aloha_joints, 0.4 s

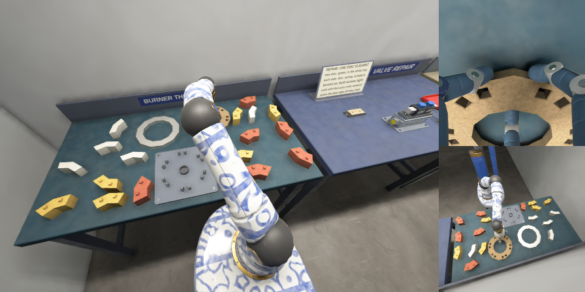R joints -28 52 -41 74 34 66 -58, 626 52 29, 1 0 -100, 74 68 1, 50, tips 0 -31 145, 27 14 145, -33 19 146. Torso joints 485. Base. Camera 14 134 653, 61 -14 -78, -22 -98 0
[-0.488, 0.906, -0.709, 1.284, 0.596, 1.152, -1.004, 0.35, 0.000, -0.031, 0.145, 0.027, 0.014, 0.145, -0.033, 0.019, 0.146, 0.485, 0.000, 0.000, 0.000]

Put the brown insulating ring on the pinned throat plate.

[-0.538, 0.799, -0.730, 1.355, 0.554, 1.180, -1.042, 0.25, 0.000, -0.007, 0.134, -0.005, 0.003, 0.130, 0.004, -0.004, 0.127, 0.486, 0.000, 0.000, 0.000]
